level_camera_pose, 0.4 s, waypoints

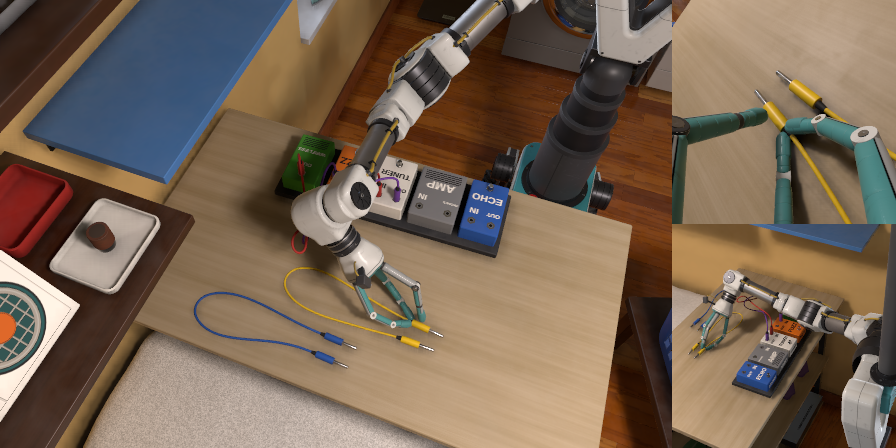R 120 1043 441, 58 71 -39, -74 66 12, 16, tips 0 -24 200, 4 6 200, -11 6 203. Base. Camera 1842, -2 84 53, 100 2 0
R530761360558571461426566512016t500500500i500500500m500500500 B500500500

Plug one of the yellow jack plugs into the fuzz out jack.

R528740365554573458421561506015i503494499m505500499
